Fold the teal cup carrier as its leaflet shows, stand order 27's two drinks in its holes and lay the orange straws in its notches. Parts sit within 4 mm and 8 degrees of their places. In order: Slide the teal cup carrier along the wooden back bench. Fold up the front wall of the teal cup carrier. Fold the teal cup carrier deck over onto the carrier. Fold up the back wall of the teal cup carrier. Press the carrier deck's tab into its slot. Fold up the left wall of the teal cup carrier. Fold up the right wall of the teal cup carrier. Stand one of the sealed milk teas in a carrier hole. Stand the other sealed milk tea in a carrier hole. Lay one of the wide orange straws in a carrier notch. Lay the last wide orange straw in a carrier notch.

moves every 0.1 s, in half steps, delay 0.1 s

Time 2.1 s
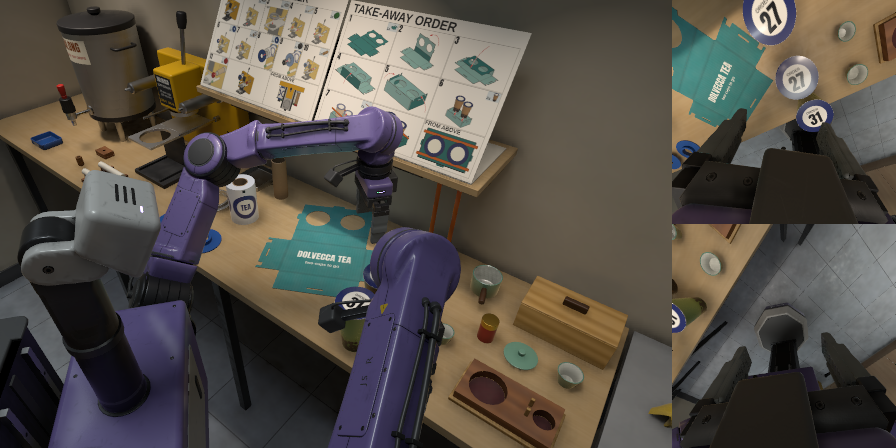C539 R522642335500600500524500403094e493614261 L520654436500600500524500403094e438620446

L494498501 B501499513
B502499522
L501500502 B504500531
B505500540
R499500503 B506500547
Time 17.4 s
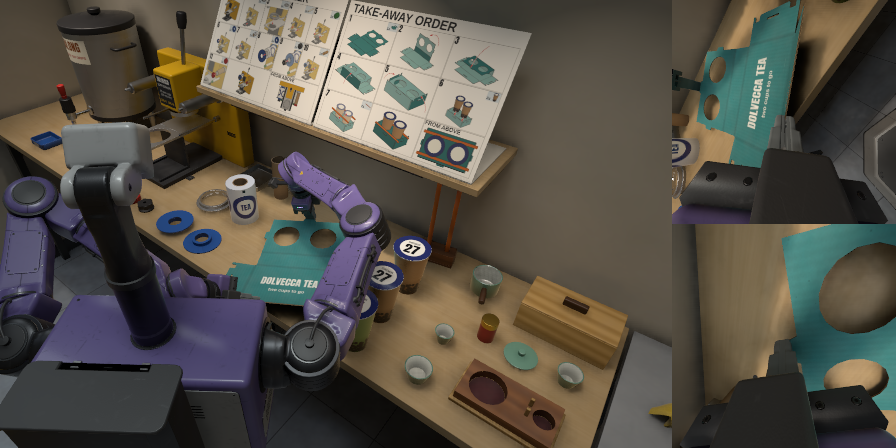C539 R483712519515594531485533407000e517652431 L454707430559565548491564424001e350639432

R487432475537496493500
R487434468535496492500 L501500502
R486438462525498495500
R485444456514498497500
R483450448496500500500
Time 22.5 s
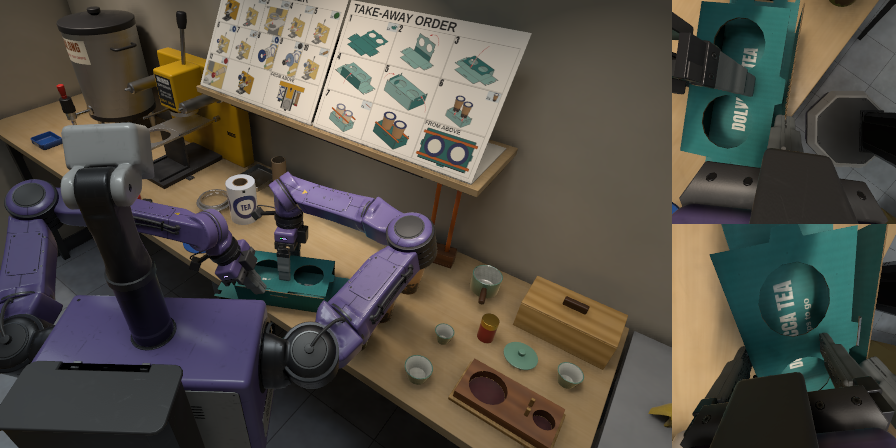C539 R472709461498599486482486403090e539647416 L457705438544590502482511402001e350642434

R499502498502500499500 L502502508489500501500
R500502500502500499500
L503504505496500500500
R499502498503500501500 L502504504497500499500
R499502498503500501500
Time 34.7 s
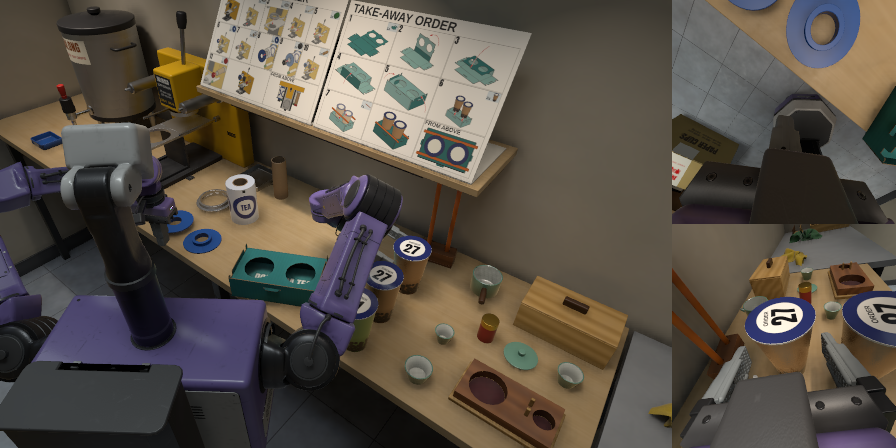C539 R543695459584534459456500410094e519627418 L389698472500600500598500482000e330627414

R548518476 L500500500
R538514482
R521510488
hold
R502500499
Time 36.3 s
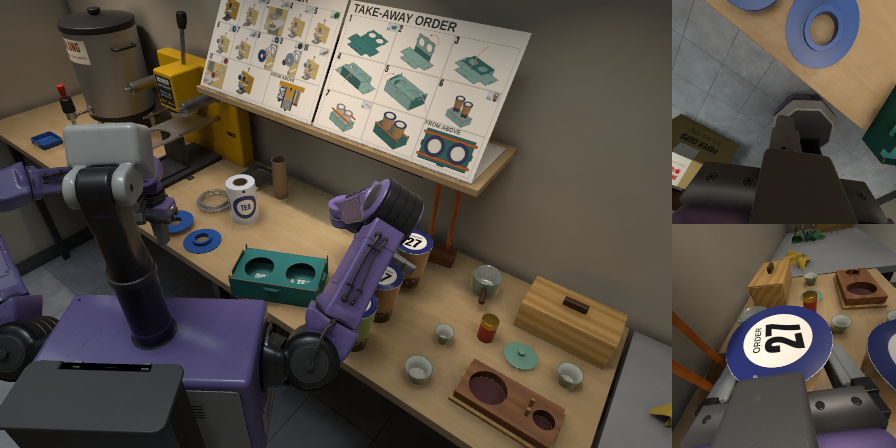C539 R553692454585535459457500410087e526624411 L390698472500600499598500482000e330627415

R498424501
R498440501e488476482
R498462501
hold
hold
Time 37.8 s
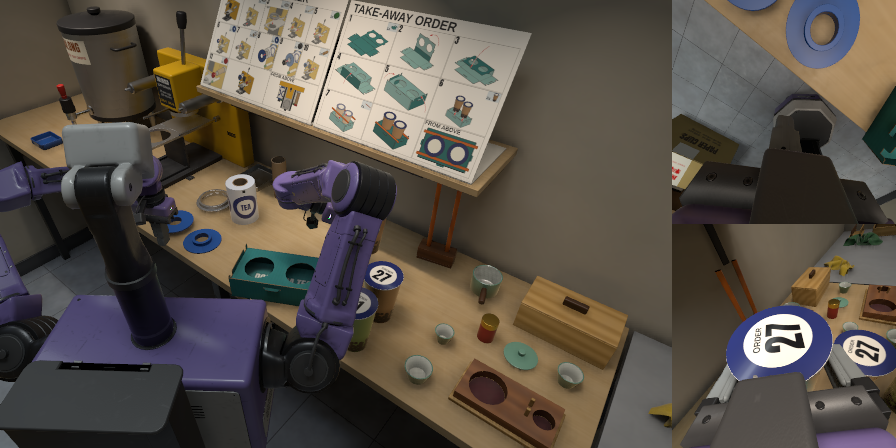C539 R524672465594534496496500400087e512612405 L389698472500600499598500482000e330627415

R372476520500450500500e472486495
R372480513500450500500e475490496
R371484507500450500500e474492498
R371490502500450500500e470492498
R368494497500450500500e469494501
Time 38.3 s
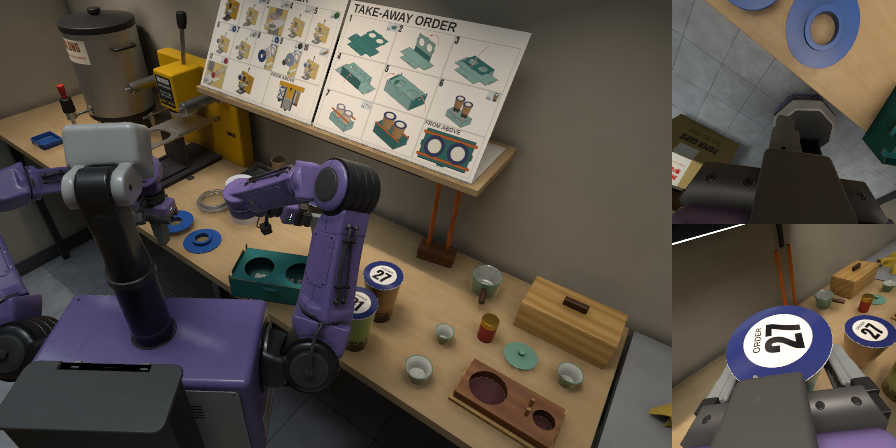C539 R497668468589535530533499405087e505609405 L389698472500600499598500482000e330627415

R368506492501450502500e465498508
R370516487501452502500e464504513
R375530484498452501500
R382540485498456501500
R401544486500462500500
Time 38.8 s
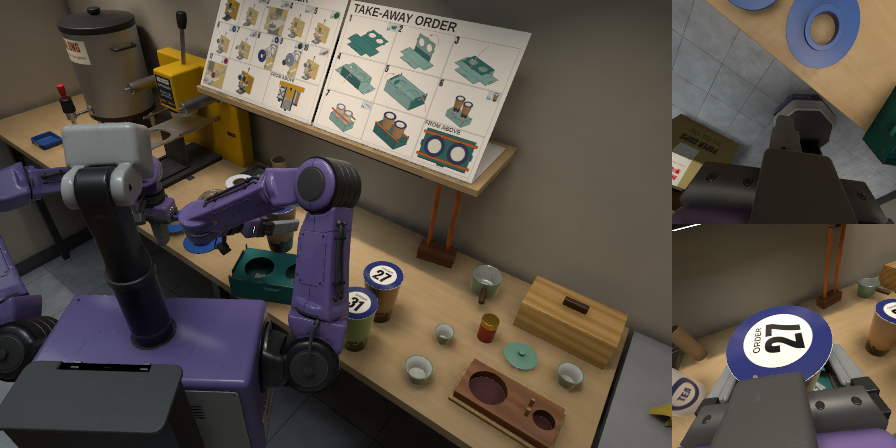C539 R469671466572535560564499423087e498609406 L389698472500600499598500482000e330627415

R423540488501472502500
R454526491
R477512496500492500500
R496502500
hold
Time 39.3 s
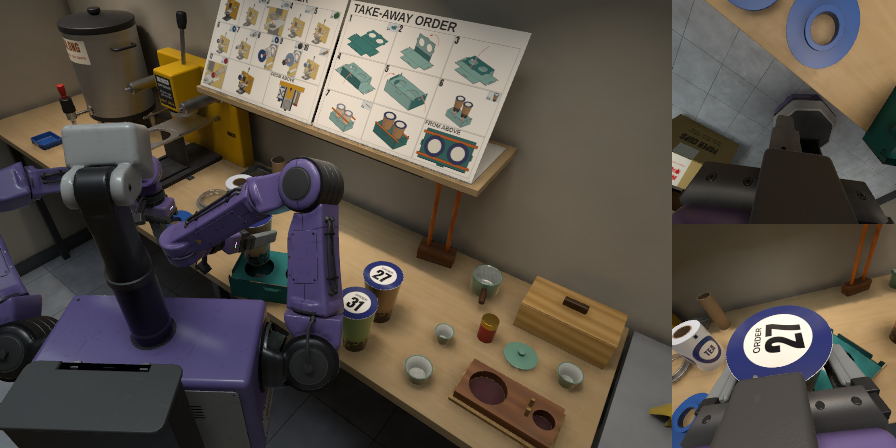C539 R456678464561535571576500435087e490612411 L389698472500600500598500482000e330627415

hold
R502520499
R502546499501502502500
R503570501
R501576502
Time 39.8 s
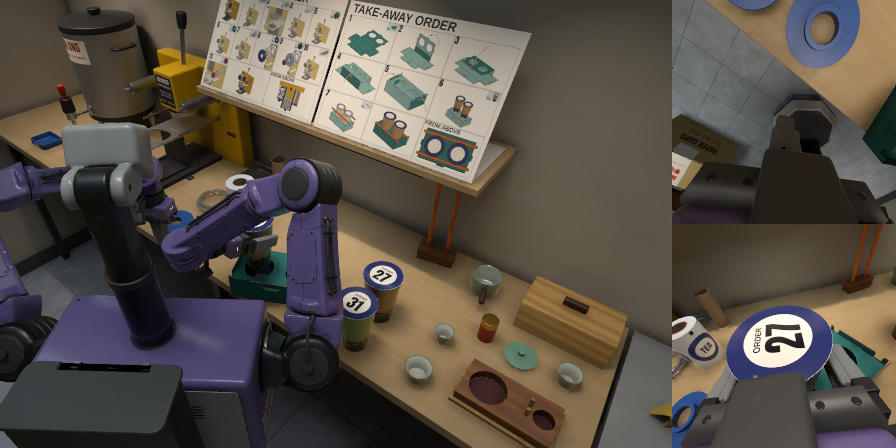C539 R456684464561535571575500434087e489615414 L389698472500600500598500482000e330627415

R500572500
R499564498
R499548498
R499536498
hold
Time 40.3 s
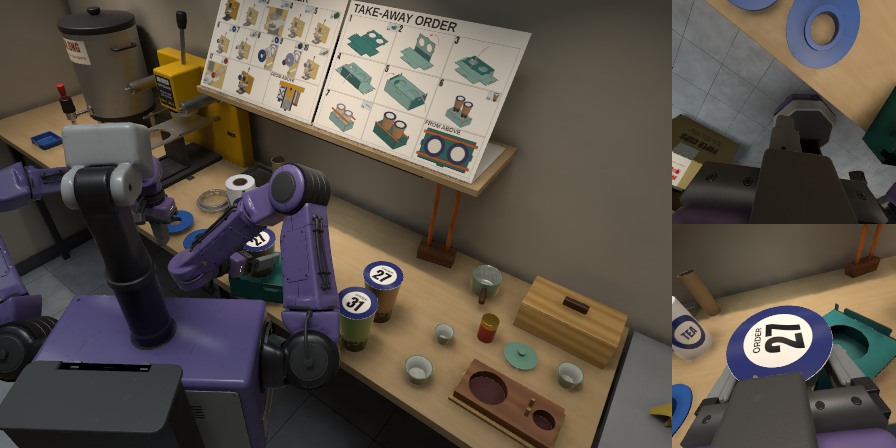C539 R456697465562535570575500434087e484621419 L389698472500600500598500482000e330627415

R499508498
hold
hold
R500498500500500500500
hold
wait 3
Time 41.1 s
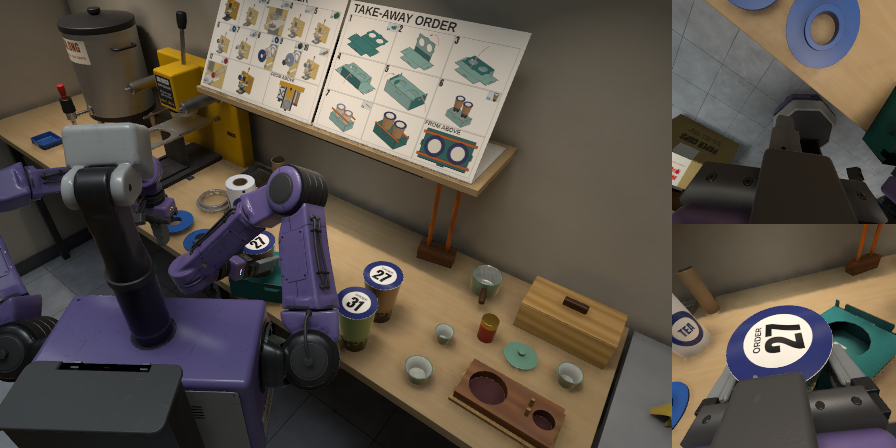C539 R456699465562535571575500434087e483622420 L389698472500600500598500482000e330627415

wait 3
R499498498500500500510
R500500500
hold
R493498492
R481492478502500499500
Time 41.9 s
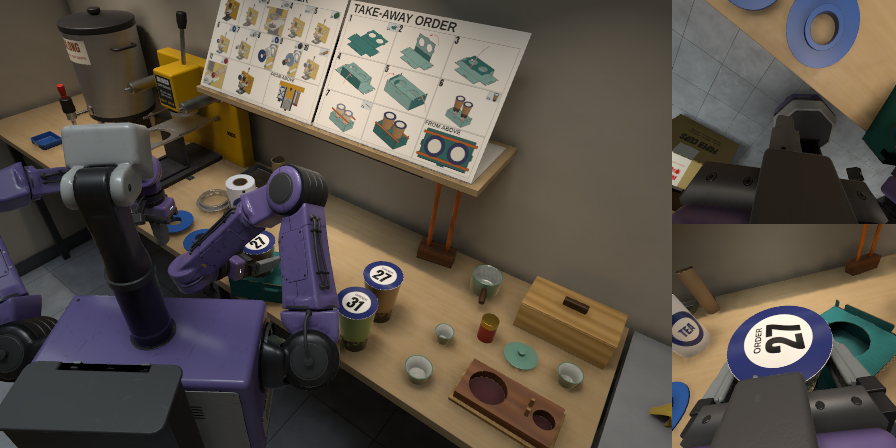C539 R456698465562535570575500434094e483622420 L389698472500600500598500482000e330627415

R466484459
R455476447
R450474443
R453474448
R467482461
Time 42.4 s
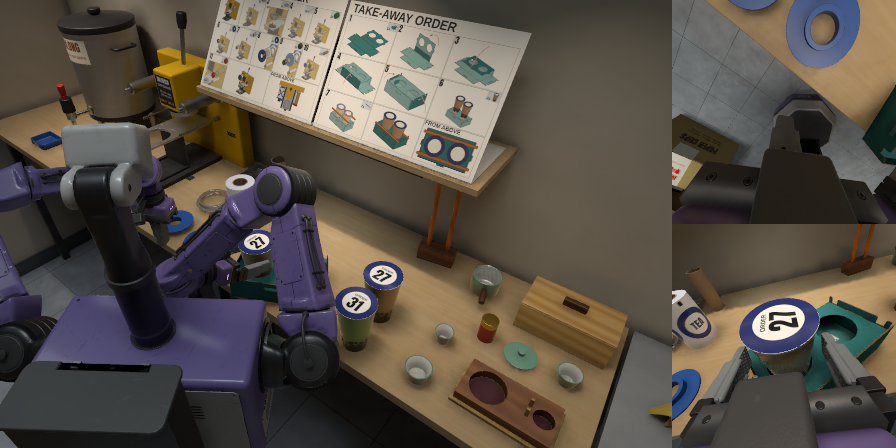C539 R449695456562534571575500434094e477620417 L389698472500600500598500482000e330627415

R483490477
hold
hold
R500496500
R497476490500496500500
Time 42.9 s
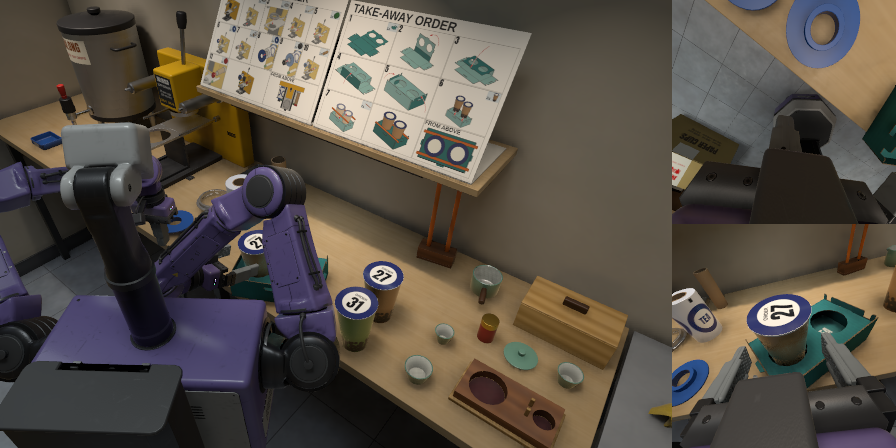C539 R445693451562534571575500434094e474618415 L389698472500600500598500482000e330627415

R494452481500490500500
R492420473501484502500
R493398474501482502500
R501384497501490502500
R507386521500502500500
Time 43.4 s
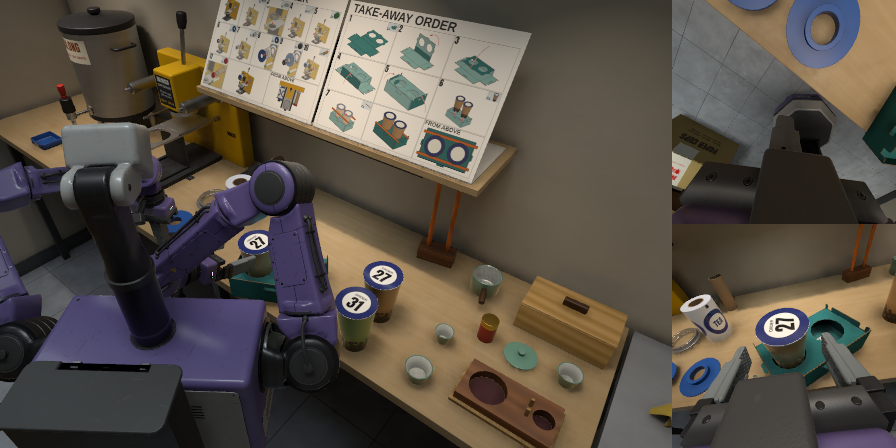C539 R444681448556535575580501440094e480611408 L389698472500600499598499482000e330627415

R510398531501514497500
R508418523501518497500
R503448510501514497500
hold
hold
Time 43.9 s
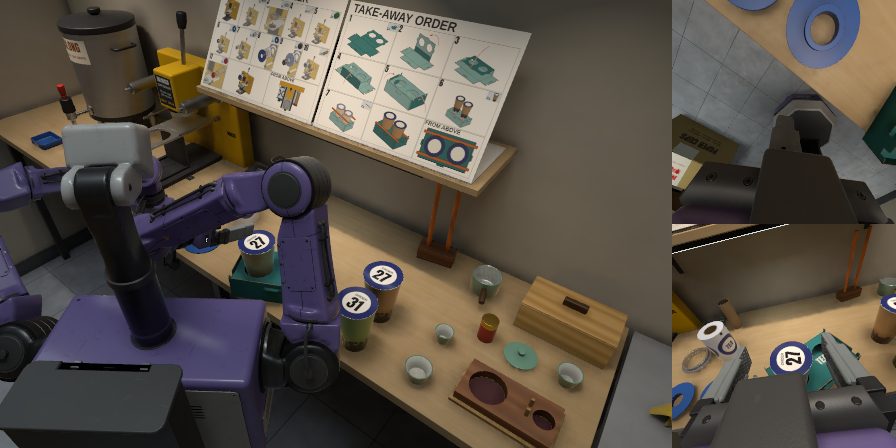C539 R445661451561534572576500435094e485604398 L389698472500600499598500482000e330627415

hold
hold
hold
B500500496
B500500483
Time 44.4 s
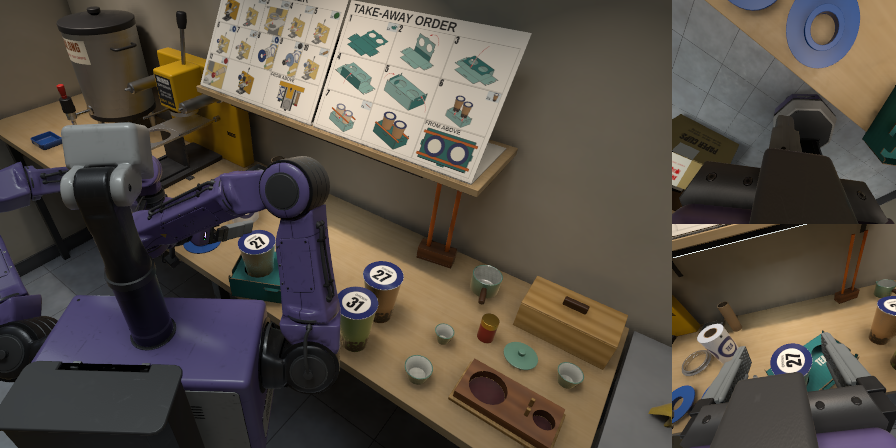C539 R445660451561534571576500435094e485604398 L389698472500600500598500482000e330627415

B500500465
R504500500500502500500 L504500500 B500500446
B500500434
B500500428
L503498501500502500500 B500500429
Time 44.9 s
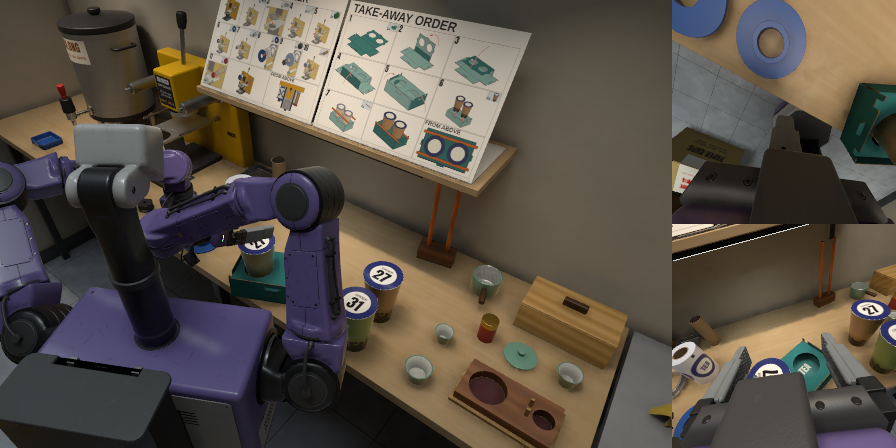C539 R461660448572534560564500423094e490604390 L409698477500600499594499467000e340627427

B500500436
L500500500 B500500449
B500500466
L496500500 B500500484
R496500500
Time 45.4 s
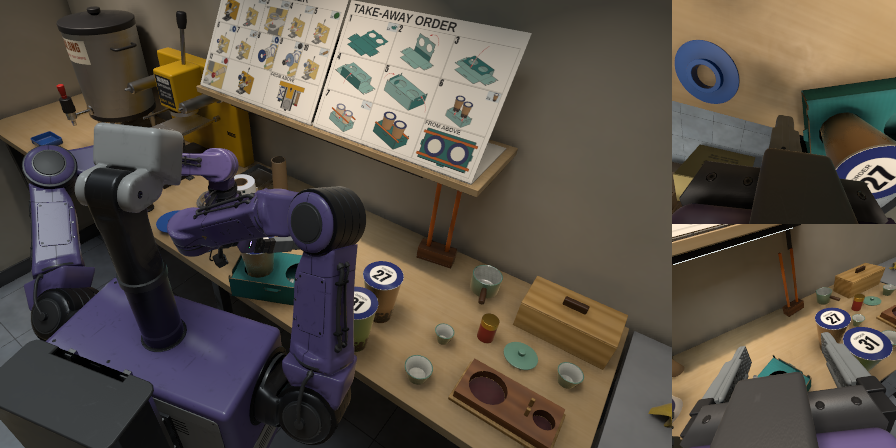C539 R479660440582534546549500413094e498604376 L433698478500600499586500449000e358627444

L496500500500498500500
hold
hold
hold
hold
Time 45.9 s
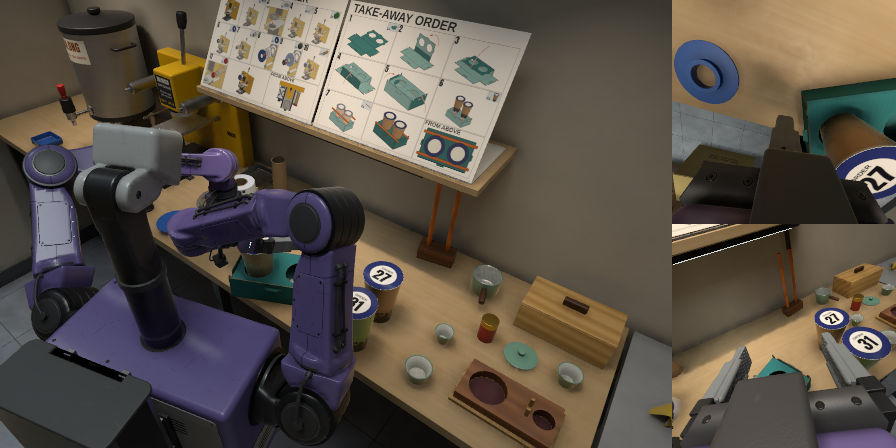C539 R478660440582534546549500413094e497604377 L432698478500600499587500450000e358627444

hold
R513498520505490502500
R528494542509478504500
R548490572515464506500
R563486586519454506500
R574484594523446504500
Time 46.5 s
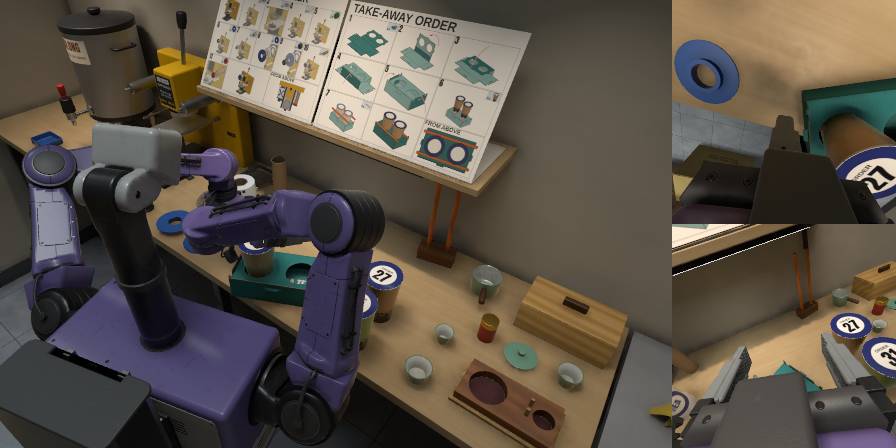C539 R484659451572532562563508423094e510606377 L432698478500600499587500450000e358627443

R580484591524442503500
R584484582525438500500
R585484572524438498500e666596436
R587486559523436496500e661616419
R589486549522436495500e642632406
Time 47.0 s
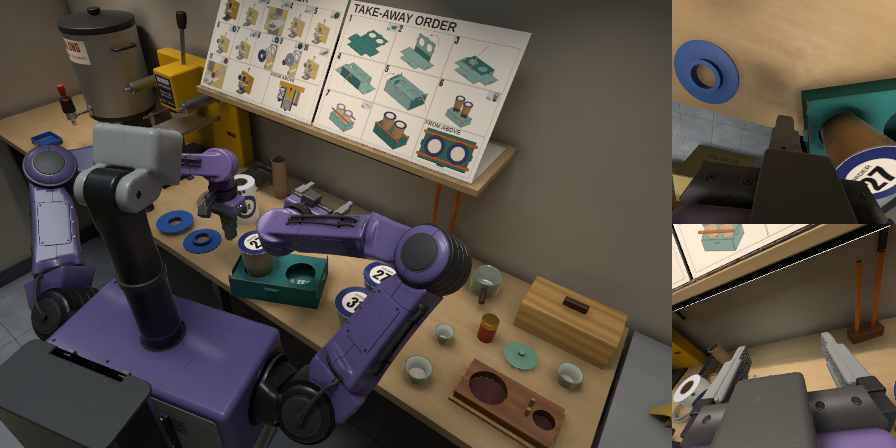C539 R500655467541521589588518456094e537617370 L432698478500600499587500450000e358627443

R589488538522436490500e618636394
R587492525521438488500e589636392
R586496515519438485500
R585500506516438484500
R583502498515436482500
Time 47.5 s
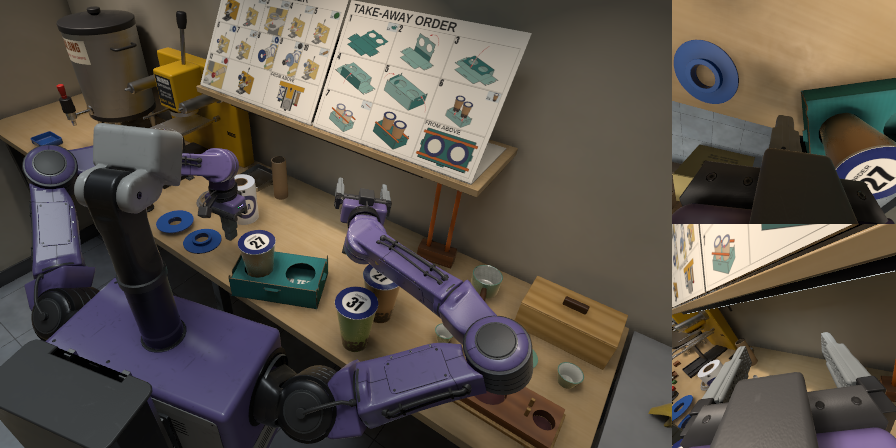C539 R518654474497505600599514503094e561644349 L432698478500600499587500450000e358627443

R580506488513436482500
R575514479512438480500
R570518470509438479500
R562524464507438480500
R557528458505436479500
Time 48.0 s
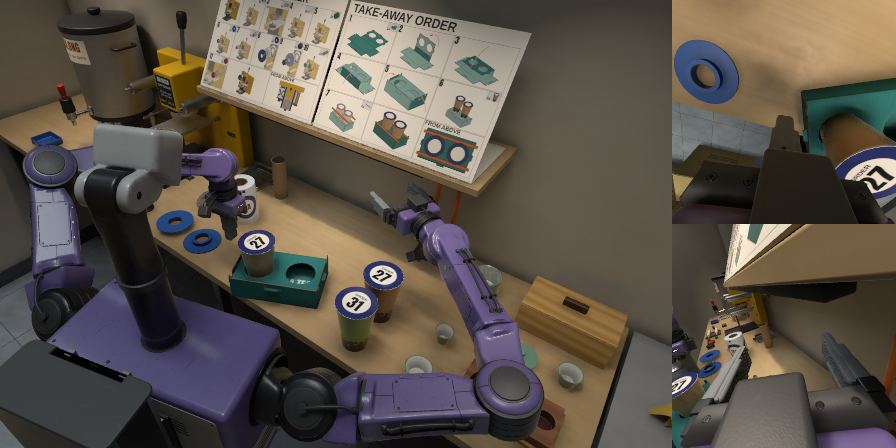C539 R535656471452500588588499548094e564657339 L432698478500600499587500450000e358627443

R548534451502436478500
R542540447501436477500
R535546442498438476500
R526552440496438477500
R517556436492438477500
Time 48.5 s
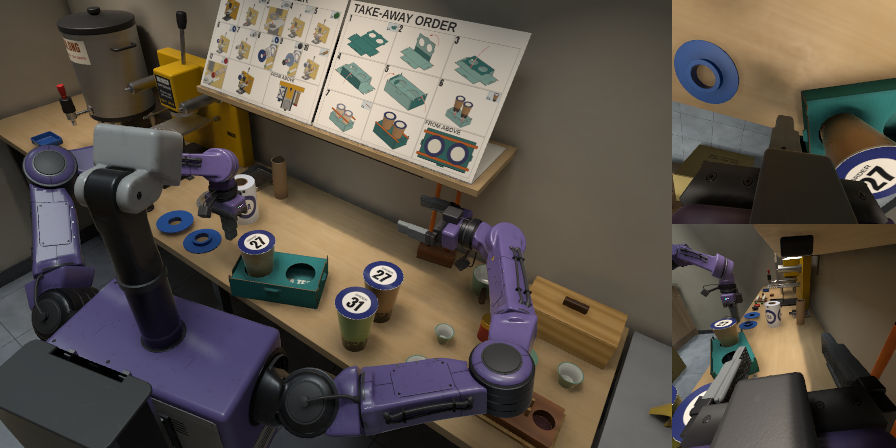C539 R546666459416512554552486584094e564656350 L432698478500600499587500450000e358627443

R510562435490436478500
R500568434487436480500
R493574433485438481500
R482578434481440483500
R477578437481442483500
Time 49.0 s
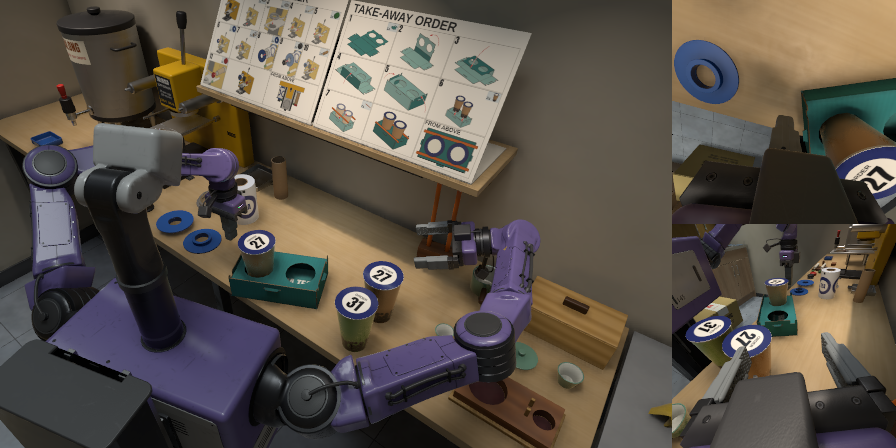C539 R548681444405528510508490599094e562657364 L432698478500600499587500450000e358627443

R473568446482450487500
R477554458485460490500
R482532476
R492514489496488497500
hold
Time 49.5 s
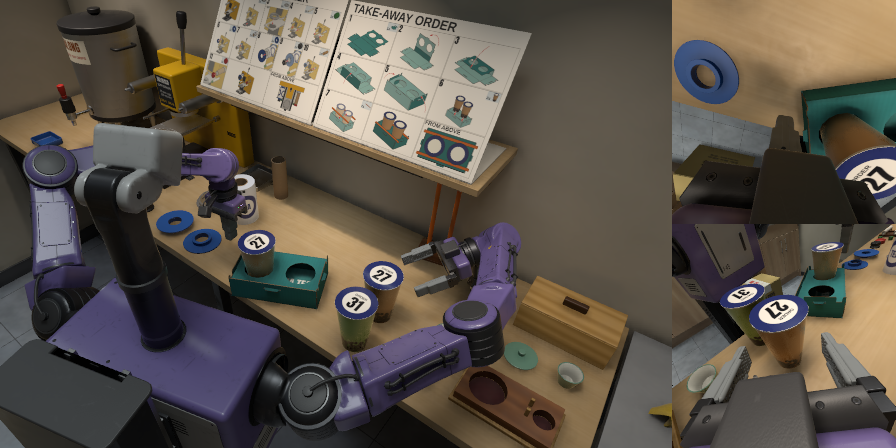C539 R544691436408534483482499598094e560658370 L432698478500600499587500450000e358627443

hold
hold
R479506495
R458514491
R436522487
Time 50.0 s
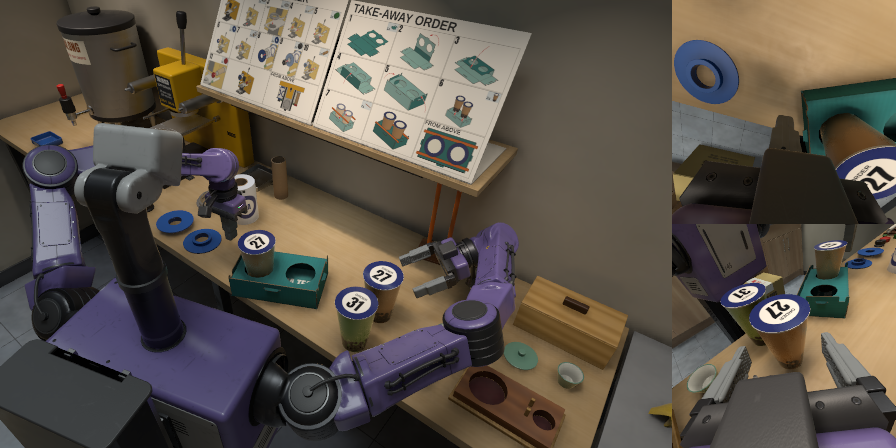C539 R542692436408534482481500598094e560658370 L432698478500600499587500450000e358627443

R428524485
R429526487
R434524488
R447520490
R458514491
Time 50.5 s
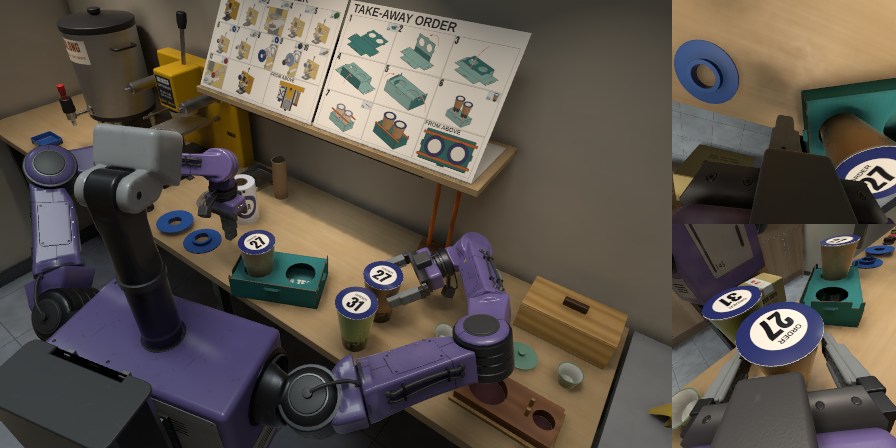C539 R527697433408534482480500598094e562659363 L432698478500600499587500450000e358627443

R477508495
hold
hold
R500500500500500500493
hold
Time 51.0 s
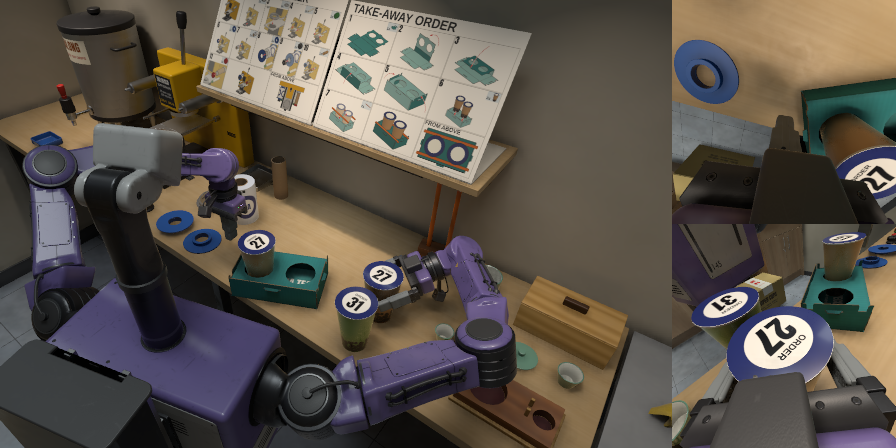C539 R523699432408534482481500598094e563659361 L432698478500600499587500450000e358627443

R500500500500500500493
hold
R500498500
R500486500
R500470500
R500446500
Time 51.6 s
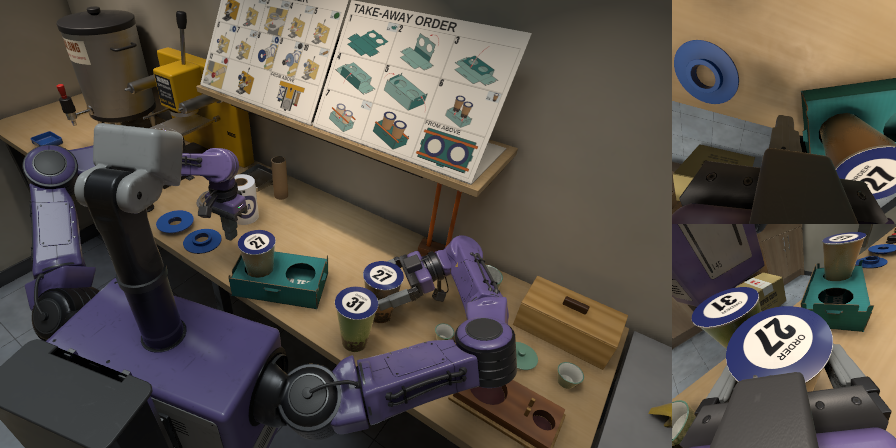C539 R523697432408534482481500598087e563659361 L432698478500600499587500450000e358627443

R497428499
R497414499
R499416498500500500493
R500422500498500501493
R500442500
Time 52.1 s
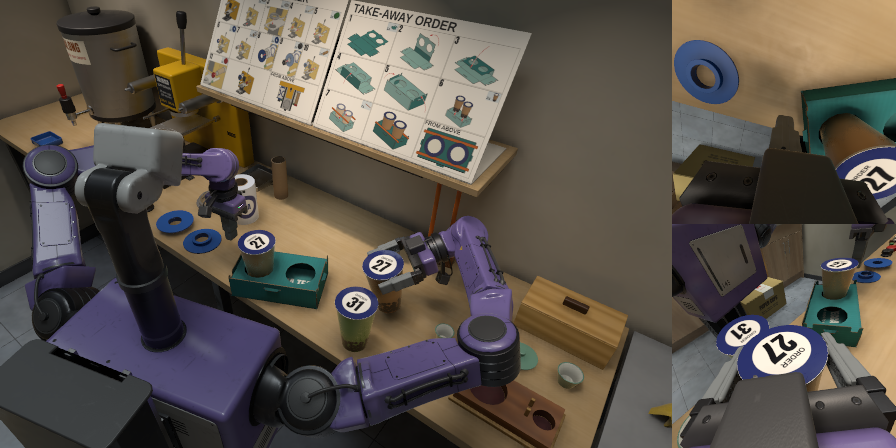C539 R523683432408535482481500598094e563655359 L432698478500600499587500450000e358627443

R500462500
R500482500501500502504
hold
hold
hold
